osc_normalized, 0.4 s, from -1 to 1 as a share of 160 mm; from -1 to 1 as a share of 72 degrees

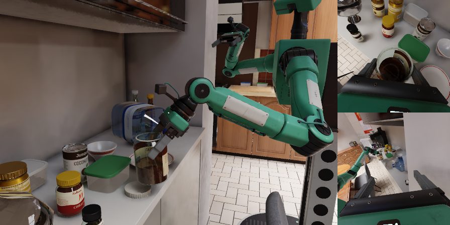R 414 0 1370, 37 85 -38, 91 -42 -6, 110. L 499 808 1062, 57 32 -76, 49 -87 -1, 91. Camera 234 1436 1316, 31 -92 -22, -95 -32 0

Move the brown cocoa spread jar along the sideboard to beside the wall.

[-0.002, 0.001, 0.001, 0.000, 0.000, 0.000, -1.00, -0.088, -0.596, 0.004, -0.004, -0.004, -0.172, -0.27]
